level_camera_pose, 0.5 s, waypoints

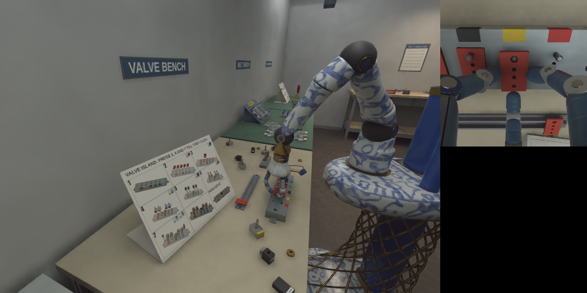R 246 512 739, 0 100 0, -80 0 -60, 30, tips 0 -24 146, 21 13 146, -18 10 145. Base. Camera 565, 0 38 92, 100 -1 0
R561628435500600500420500440030t500500500i500500500m500500500 B500500500

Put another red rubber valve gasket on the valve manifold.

R561630435500600500420500440014t500502499i497496498m501500499
